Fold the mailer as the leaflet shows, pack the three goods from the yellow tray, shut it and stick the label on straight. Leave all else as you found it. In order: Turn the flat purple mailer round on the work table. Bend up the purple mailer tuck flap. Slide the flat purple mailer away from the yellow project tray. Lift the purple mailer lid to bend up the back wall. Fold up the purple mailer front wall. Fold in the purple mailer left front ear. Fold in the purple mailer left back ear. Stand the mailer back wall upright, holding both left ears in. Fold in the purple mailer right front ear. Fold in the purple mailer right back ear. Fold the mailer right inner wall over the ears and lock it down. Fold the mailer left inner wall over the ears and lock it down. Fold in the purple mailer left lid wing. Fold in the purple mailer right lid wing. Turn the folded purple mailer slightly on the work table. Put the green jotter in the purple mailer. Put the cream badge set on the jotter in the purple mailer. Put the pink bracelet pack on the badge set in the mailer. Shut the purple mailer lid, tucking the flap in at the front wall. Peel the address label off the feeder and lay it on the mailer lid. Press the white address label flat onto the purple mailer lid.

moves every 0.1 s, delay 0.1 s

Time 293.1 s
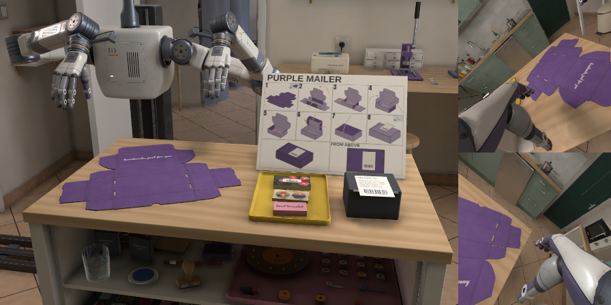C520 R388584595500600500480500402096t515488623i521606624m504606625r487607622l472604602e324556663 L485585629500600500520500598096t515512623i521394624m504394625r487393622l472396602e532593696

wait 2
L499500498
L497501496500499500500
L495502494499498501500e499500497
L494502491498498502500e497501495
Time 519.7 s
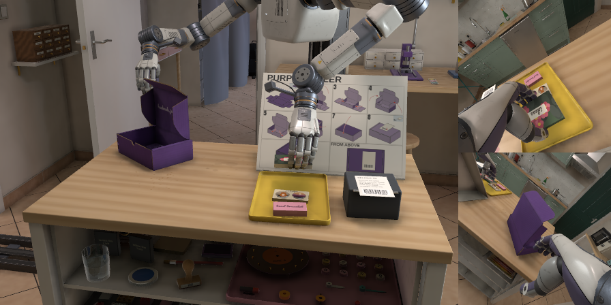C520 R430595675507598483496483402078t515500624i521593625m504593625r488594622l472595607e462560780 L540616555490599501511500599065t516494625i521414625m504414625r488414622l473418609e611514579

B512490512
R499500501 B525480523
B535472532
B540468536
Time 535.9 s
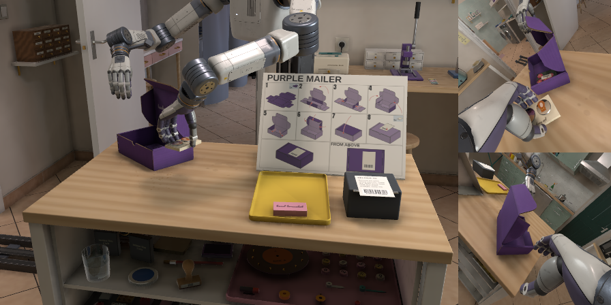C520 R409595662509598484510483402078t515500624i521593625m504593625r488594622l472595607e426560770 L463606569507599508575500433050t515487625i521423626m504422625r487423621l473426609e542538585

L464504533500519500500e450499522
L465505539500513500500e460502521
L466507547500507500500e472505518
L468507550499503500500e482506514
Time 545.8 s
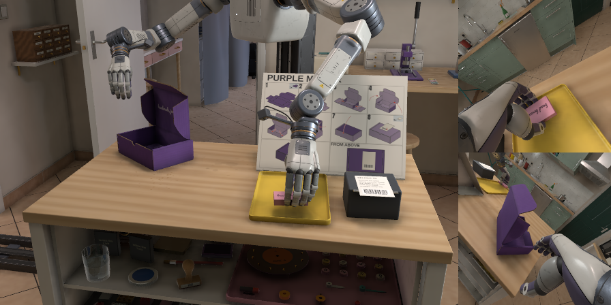C520 R409595662509598484510483402078t515500624i521593625m504593625r488594622l472595607e426560770 L533620514489599502510499600040t516482624i521427626m504428625r487428622l473430609e589525587

L500485500500501500500
hold
hold
hold
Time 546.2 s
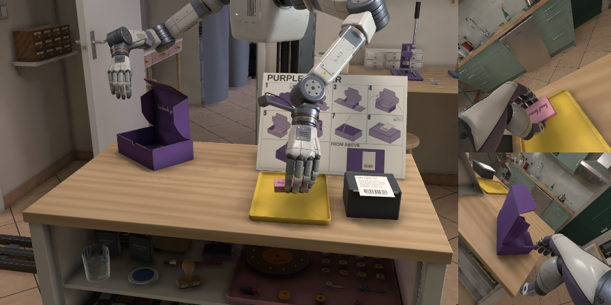C520 R409595662509598484510483402078t515500624i521593625m504593625r488594622l472595607e426560770 L533616514490599502511499599040t516482624i521427626m504428625r487428622l473430609e590523587

hold
L494485506500505500500
L486473511499512500500
L480474516499518500500
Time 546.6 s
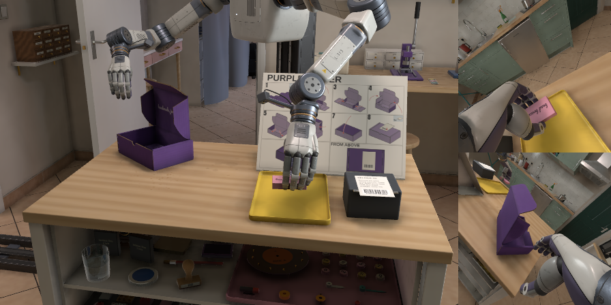C520 R409595661509598484510483402078t515500624i521593625m504593625r488594622l472595607e426560770 L531612515490599502516500599040t516482624i521427626m504428625r487428622l473430609e591522587

L475485521500523500500
L470493523500527500500
L467498524500529500500
L467499525501530500500
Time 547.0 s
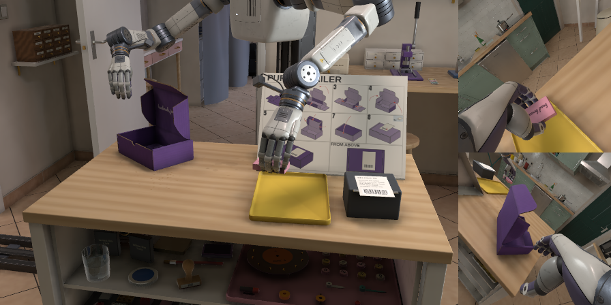C520 R409595662509598484510483402078t515500624i521593625m504593625r488594622l472595607e426560770 L518606525491599505553500585040t516482624i521427626m504428625r487428622l473430609e593520588

L467499525501530500500
L468498525500530501500
L467499526500530501500
L468499525500530500500e481508495
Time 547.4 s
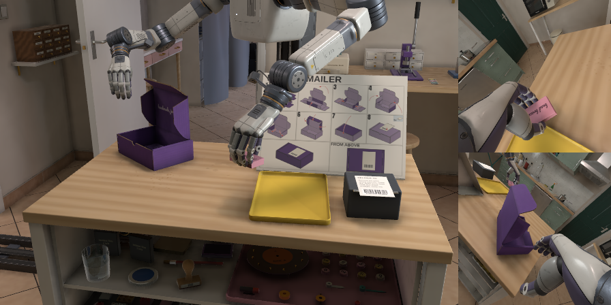C520 R409595662509598484510483402078t515500624i521593625m504593625r488594622l472595607e426560770 L504605535494599509584500554040t516482624i521427626m504428625r487428622l473430609e588523586

L467499525500530500500
L466499525500531500500
L468500526500530500500
L467500526499530500500
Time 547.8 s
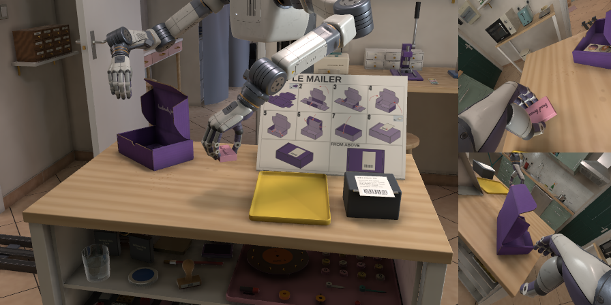C520 R409595662509598484510483402078t515500624i521593625m504593625r488594622l472595607e426560770 L489605546499599511599500513040t516482624i521427626m504428625r487428622l473430609e577528584

L467500525499530500500
L467501525500530500500
L467501526501530500500e456510500
L467501526500530500500t499484497i499510498
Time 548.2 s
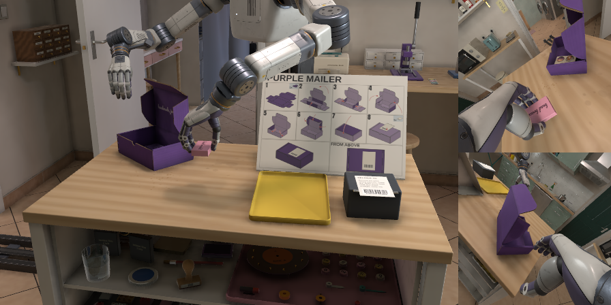C520 R409595662509598484510483402078t515500624i521593625m504593625r488594622l472595607e426560770 L475606556503599510595500469040t516482624i521427626m504428625r487428622l473430609e561534583

L467500525500529500500
L467500525500529500500
L467501526500529500500
L467502529500527500500
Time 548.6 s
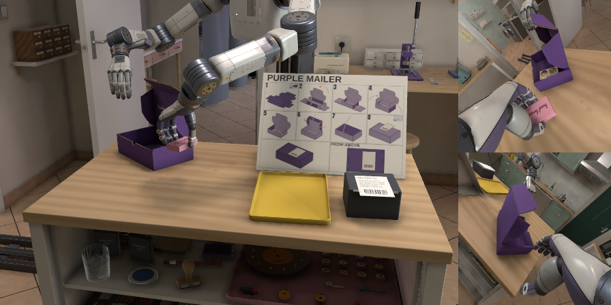C520 R409595662509598484510483402078t515500624i521593625m504593625r488594622l472595607e426560770 L461606567507599508573501432040t515482624i520427626m504428625r487428622l473430609e538537586

L468503532499523500500
L467503537499518500500e458500519
L467505542500512500500e465500518
L467506546500506500500
